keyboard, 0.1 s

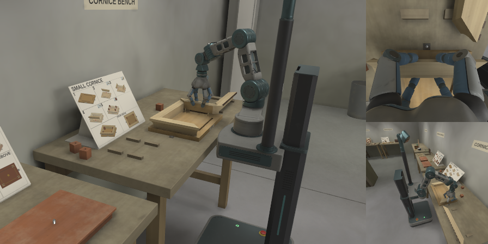R 129 563 1877, 0 100 0, 37 0 -93, 63, tips 0 -41 156, 41 0 156, 0 41 156, -41 0 156. Base. Camera 642, 2 34 94, 100 -5 0

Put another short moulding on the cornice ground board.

> f4 x15
